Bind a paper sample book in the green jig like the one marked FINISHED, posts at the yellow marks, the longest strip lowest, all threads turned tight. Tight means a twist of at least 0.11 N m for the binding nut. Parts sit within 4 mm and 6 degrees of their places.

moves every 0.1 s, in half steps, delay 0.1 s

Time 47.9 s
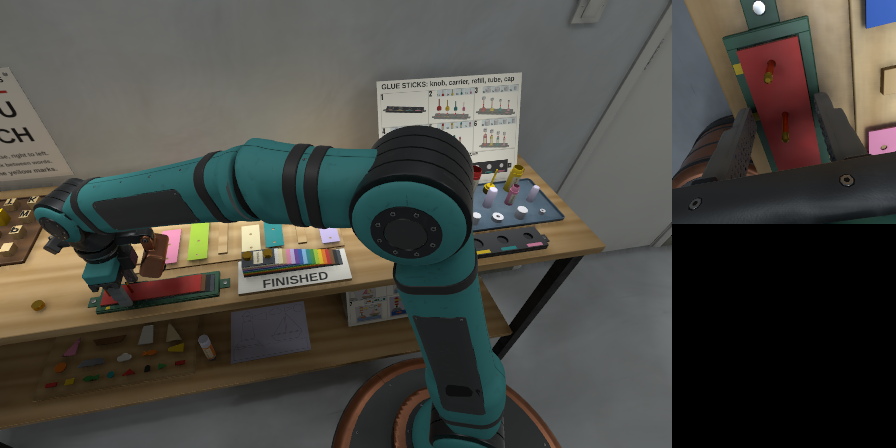C545 R397661359500600500480500598051

R502424539500474500503
R501434578500448500500
R502452610500426500500
R503474632500412500500
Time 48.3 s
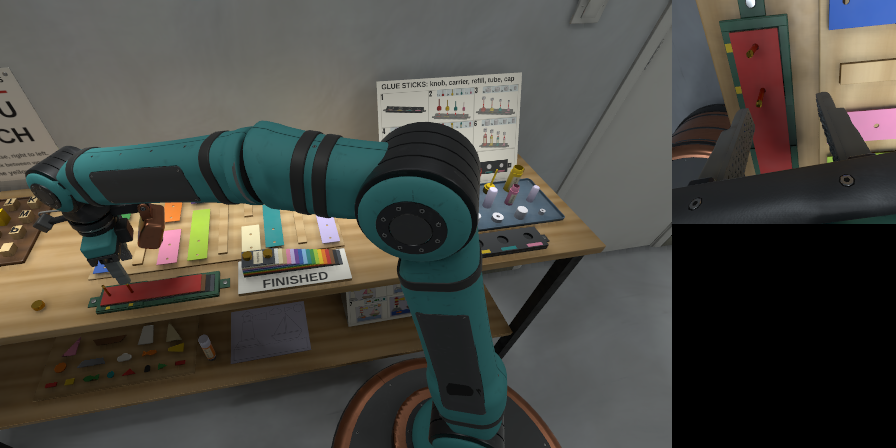C545 R397649367500600500462500592054

R504484638500408500500
R504490638502406501500
R505496639501406501500
R505502640501406502500
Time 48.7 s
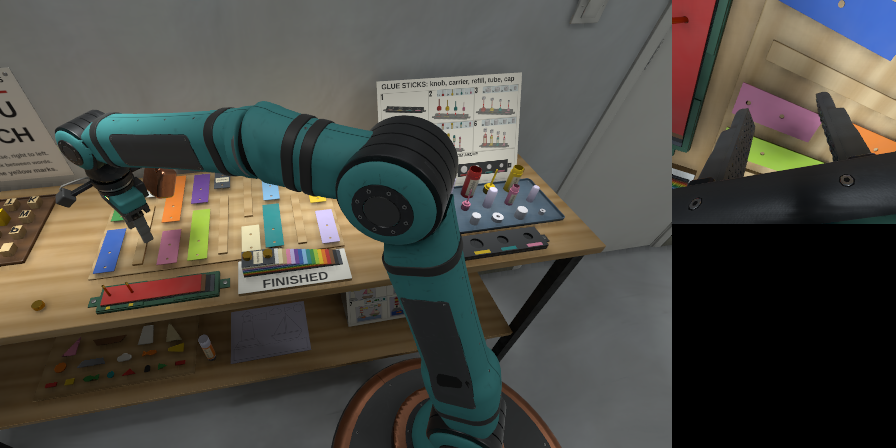C545 R397647390500600499419501559054

R504510639501408502500
R503526633503410501500
R502544622502416501500
R503554599502432500500
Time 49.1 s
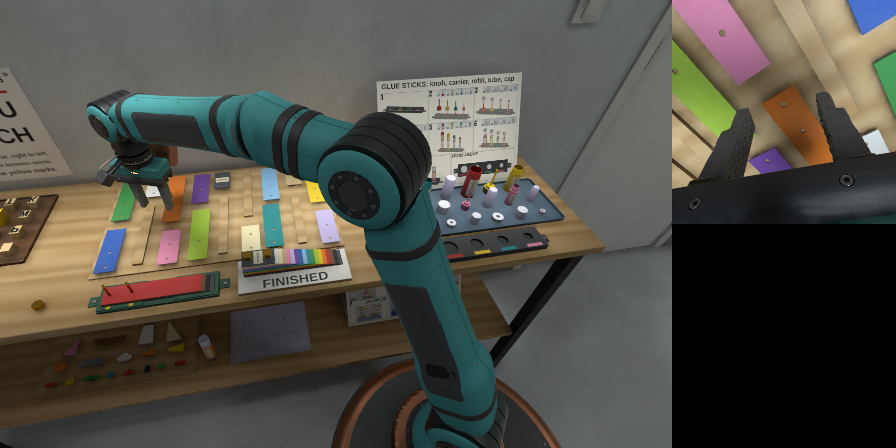C545 R397649414500600499400500509054

R502556572502452500500
R503536538502474500500
hold
R504502503
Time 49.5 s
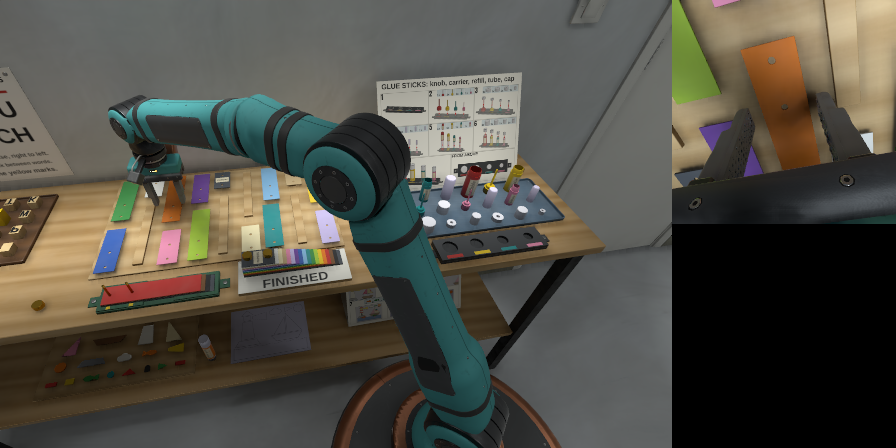C545 R397658426500600500402500481054

R502498500
hold
hold
hold
R502508498
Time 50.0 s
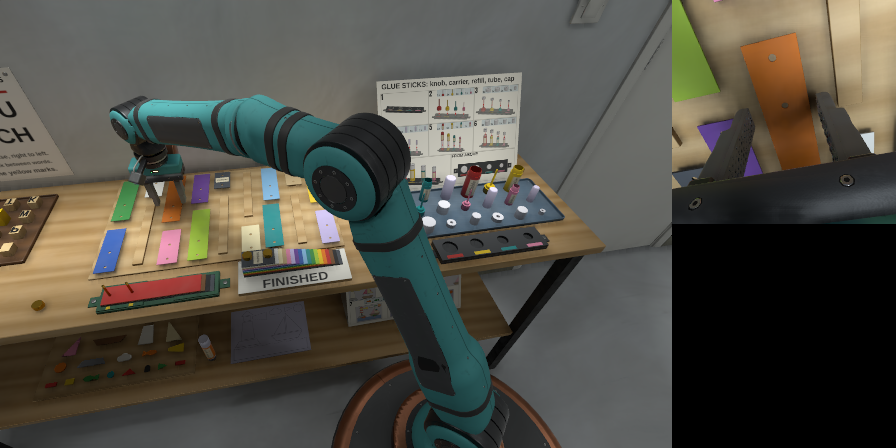C545 R397659426500600500402500481054

R502520498500498500500
R502526498
R500520498
R500510498
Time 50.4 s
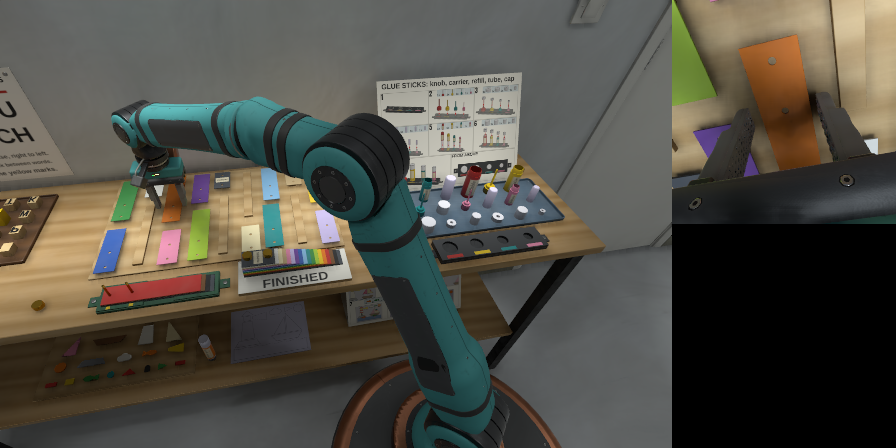C545 R397661426500600500402500480054

R502502498500500502486
hold
hold
hold
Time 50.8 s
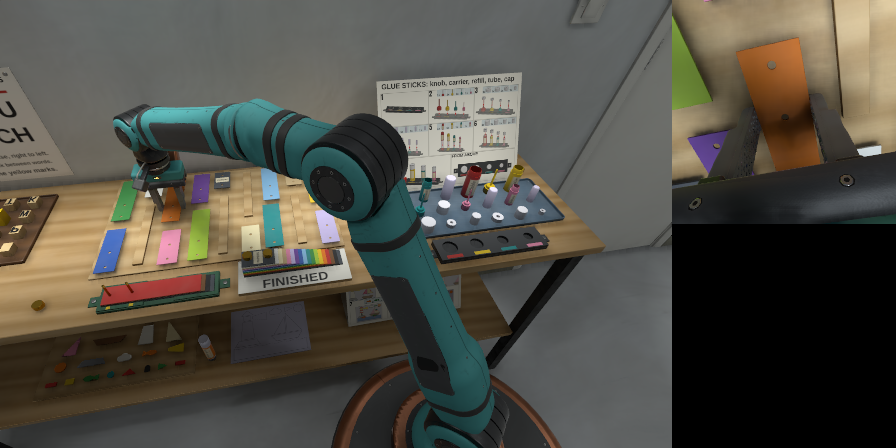C545 R397663426500600500402500480043

R500498498500500500495
hold
hold
R502478492500506500500
R502456478500514500500
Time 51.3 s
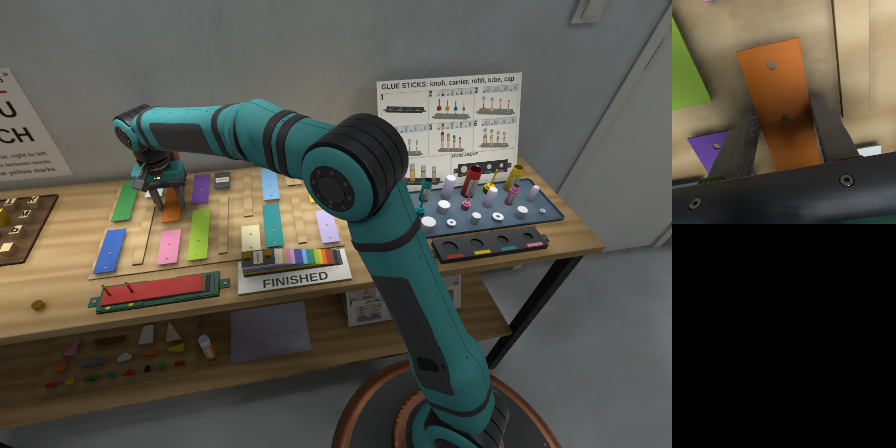C545 R397663426500600500402500480044

R503432445500536500500
R501422411500556500500
R501428381500578500500
R502446366500588500500
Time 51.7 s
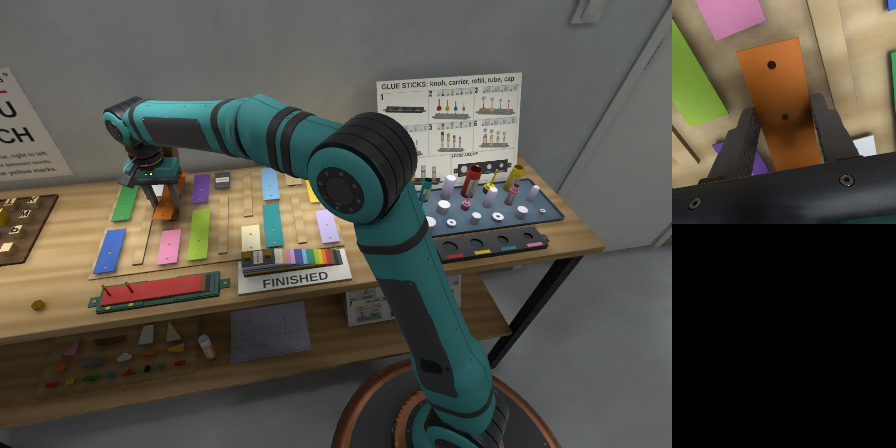C545 R397655419500600500400500497044

R501466357500594500500
R502482356498596500500
R500492354498598501500
R501498355498598501500
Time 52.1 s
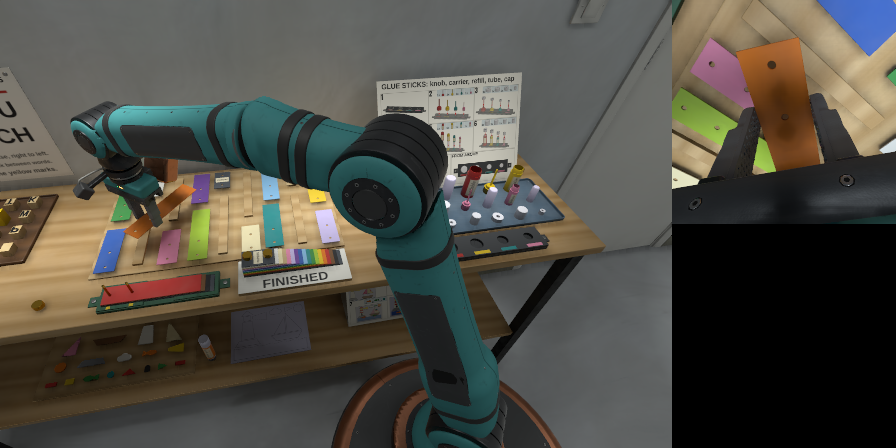C545 R397648395500600501413499549044

R500504356499596498500
R500508361499592499500
R501516382498578499500
R502520406499562502500
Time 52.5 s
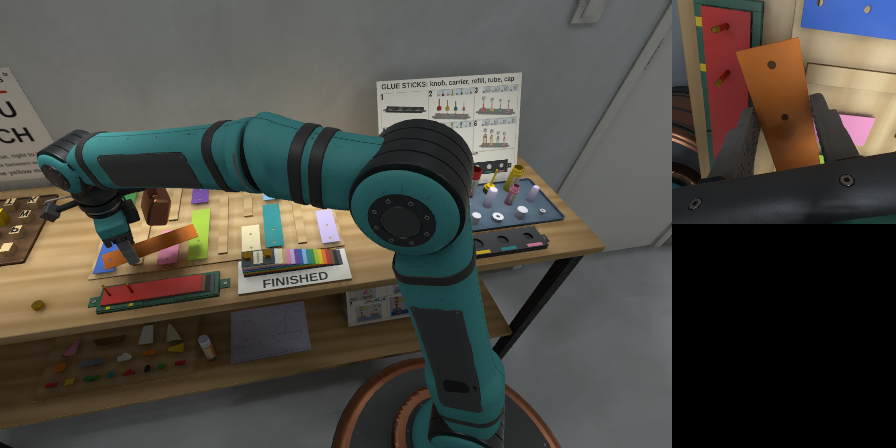C545 R397648371500600501453499588044

R503516443499538502500
hold
hold
hold
